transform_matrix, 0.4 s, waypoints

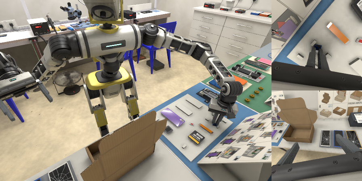R 287 -358 250, 78 36 -52, 45 -89 5, 110. L 485 385 18, 1 0 -100, -75 -66 -1, 8. Base. Camera 766 -195 609, -71 33 -62, 42 91 0
right matrix: 0.443 0.448 0.777 0.287 0.272 -0.893 0.360 -0.358 0.854 0.052 -0.517 0.250; gripper: 0.110
left matrix: 0.658 -0.753 0.005 0.485 -0.753 -0.658 0.005 0.385 0.000 -0.007 -1.000 0.018; gripper: 0.008
base: 0.000 0.000 0.000

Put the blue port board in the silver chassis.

left matrix: 0.690 -0.723 0.031 0.477 -0.724 -0.690 0.014 0.390 0.011 -0.032 -0.999 0.041
